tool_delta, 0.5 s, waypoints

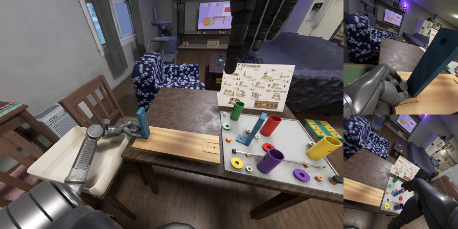R 108 66 225, 0 100 0, 48 0 88, 96, tips 15 -12 123, 21 106 124, 4 106 125, -13 107 122, -28 104 102. L -200 531 450, 81 57 -13, -16 0 -99, 11, tips 17 -27 124, 16 -63 124, 6 -44 64, -10 -41 58, -21 -41 52. Base. Head 29 37. Camera 580, -3 66 75, 100 4 0

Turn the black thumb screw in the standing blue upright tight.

R500500500500500500500 L500499499491499506489t503460480i506535483m500499498r500498498l500500500 B500500500 E500500
